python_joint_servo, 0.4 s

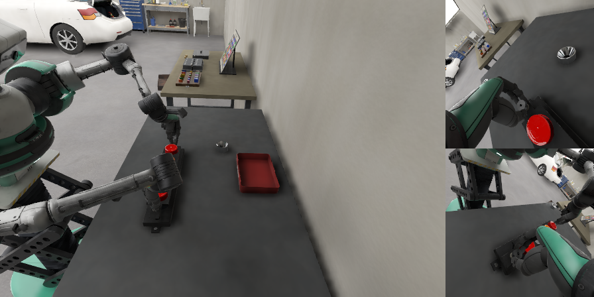R joints 103 42 -91 72 129 -92 -91, 530 -173 87, 1 1 -100, -53 85 0, 16, tips 17 31 124, 23 62 125, 6 62 125, -10 42 56, -22 41 51. L joints 120 31 -110 98 81 -106 137, 529 171 86, 0 0 -100, -26 -97 0, 16, tips 13 -31 124, 24 -62 125, 5 -62 124, -10 -43 56, -22 -41 51. Torso joints 198. Base. Camera 690 -605 596, 5 81 -58, 100 -2 5
right.servo_j([1.805, 0.733, -1.596, 1.260, 2.255, -1.597, -1.586])
right.gripper.move(0.016)
right.move_thumb(0.017, 0.031, 0.124)
right.move_index(0.023, 0.062, 0.125)
right.move_middle(0.006, 0.062, 0.125)
right.move_ring(-0.010, 0.042, 0.056)
right.move_little(-0.022, 0.041, 0.051)
left.servo_j([2.094, 0.540, -1.927, 1.716, 1.406, -1.846, 2.393])
left.gripper.move(0.016)
left.move_thumb(0.013, -0.031, 0.124)
left.move_index(0.024, -0.062, 0.125)
left.move_middle(0.005, -0.062, 0.124)
left.move_ring(-0.010, -0.043, 0.056)
left.move_little(-0.022, -0.041, 0.051)
torso.move(0.198)
base.move(0.000, 0.000, 0.000)

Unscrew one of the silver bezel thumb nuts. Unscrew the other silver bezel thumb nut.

right.servo_j([1.829, 0.977, -1.619, 1.608, 2.115, -1.160, -0.938])
right.gripper.move(0.022)
right.move_thumb(0.017, 0.028, 0.124)
right.move_index(0.022, 0.066, 0.125)
right.move_middle(0.006, 0.066, 0.125)
right.move_ring(-0.010, 0.041, 0.056)
right.move_little(-0.021, 0.041, 0.051)
left.servo_j([2.187, 0.745, -1.998, 1.977, 1.198, -1.520, 1.879])
left.gripper.move(0.022)
left.move_thumb(0.013, -0.029, 0.124)
left.move_index(0.023, -0.066, 0.125)
left.move_middle(0.005, -0.064, 0.125)
left.move_little(-0.021, -0.041, 0.052)
torso.move(0.199)
